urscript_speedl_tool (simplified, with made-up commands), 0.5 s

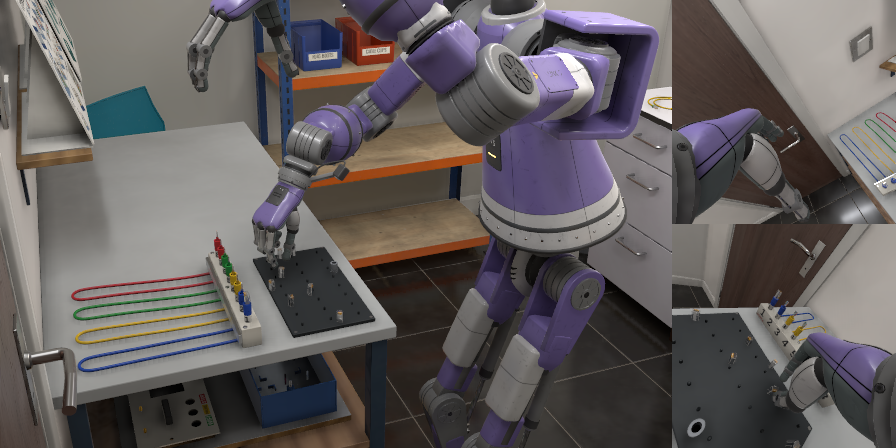R -110 733 1317, 0 100 0, -66 0 -75, 7, tips 15 31 124, 15 64 126, 7 43 74, -10 40 66. L -113 277 968, 0 100 0, 94 0 35, 96, tips 15 12 123, 21 -106 124, 4 -106 125, -13 -107 122. Base. Camera 773, 0 45 89, 100 1 0

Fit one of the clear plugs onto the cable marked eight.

right: speedl(in_tool([-0.007, -0.001, -0.025, 0.00, -0.01, 1.32]), a=5)
right: rq_move(235)
right: set_thumb([0.000, 0.000, 0.000])
right: set_index([0.000, 0.000, 0.000])
right: set_middle([0.000, 0.000, 0.000])
right: set_ring([0.000, 0.000, 0.000])
left: speedl(in_tool([0.000, 0.000, 0.000, 0.00, 0.00, 0.00]), a=5)
left: rq_move(0)
left: set_thumb([0.000, 0.000, 0.000])
left: set_index([0.000, 0.000, 0.000])
left: set_middle([0.000, 0.000, 0.000])
left: set_ring([0.000, 0.000, 0.000])
set_base([0.000, 0.000, 0.000])
